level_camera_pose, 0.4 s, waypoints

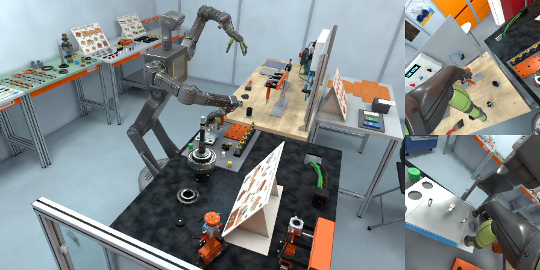R 89 925 1529, -1 100 -1, -91 -1 42, 29, tips 11 16 124, 17 75 126, 6 45 63, -10 43 56, -22 42 51. L 231 553 1874, 0 100 0, -92 0 40, 96, tips 15 12 123, 21 -106 124, 4 -106 125, -13 -107 122, -28 -104 102. Base. Camera 1834, 2 54 84, 100 -3 0
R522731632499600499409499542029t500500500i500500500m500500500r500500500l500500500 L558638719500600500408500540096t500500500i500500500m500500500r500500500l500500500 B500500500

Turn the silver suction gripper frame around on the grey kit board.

R522730632499600499409499542033t499497500i500503500
